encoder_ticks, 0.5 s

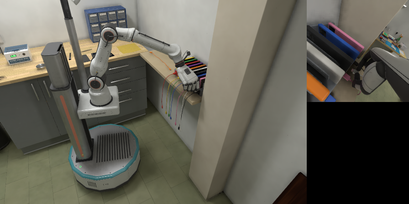R joints 10 16 97 -47 52 62, 689 -180 926, 11 10 -99, 45 -89 -4, 1, tips 25 50 155, 26 81 157, 9 64 89, -15 61 80, -31 59 72. Torso joints 392. Base. Camera 241 -1273 1728, 13 78 -61, 98 -18 -1
2166,2233,3147,1509,2635,2756,1,25,50,155,26,81,157,9,64,89,-15,61,80,-31,59,72,392,0,0,2048

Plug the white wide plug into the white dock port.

2165,2236,3144,1506,2635,2759,0,26,58,151,27,73,153,9,64,89,-15,61,79,-31,59,72,392,0,0,2048
